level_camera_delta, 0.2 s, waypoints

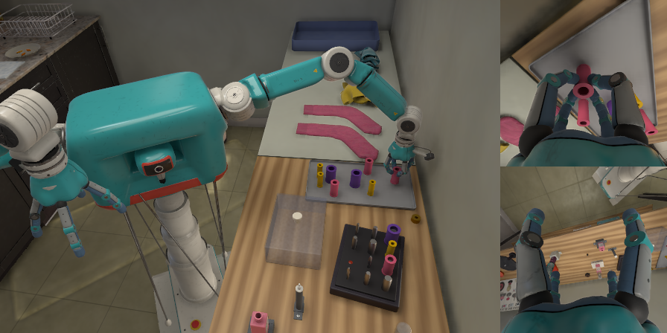R -344 483 435, 0 100 0, 95 0 32, 126, tips 0 -73 123, 72 0 123, 0 72 123, -72 0 123. L 439 901 957, 0 100 1, 9 1 -100, 21, tips 0 17 122, 17 0 122, 0 -17 122, -17 0 122. Base. Camera 969, -5 66 75, 100 8 0

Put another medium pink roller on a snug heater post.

R500500500500500500500 L484479470500495500485t500472479i459500464m500540464r541500463 B500500500
